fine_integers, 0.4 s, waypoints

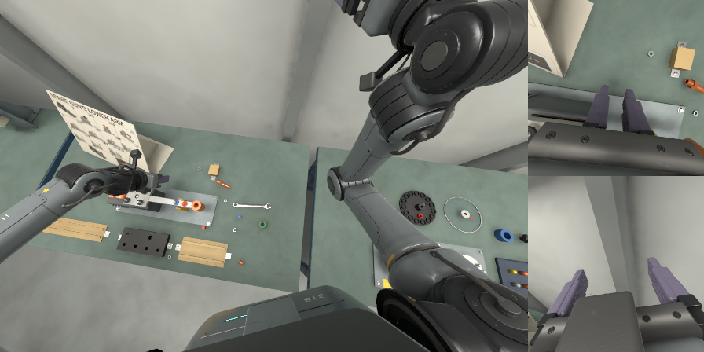R 538 -240 669, 99 0 -14, 0 -100 0, 94. L 509 351 134, 32 -13 -94, -36 -93 1, 24. Base. Camera 211 -11 822, 30 -7 -95, -21 -98 0
53844,-24017,66865,23718,-13,20568,9400,50943,35072,13391,29736,-5588,5240,2366,0,0,0

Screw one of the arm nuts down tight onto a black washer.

53827,-24029,66856,23727,0,20571,9400,56434,23916,4551,30874,-5792,18,2367,4,7,-2
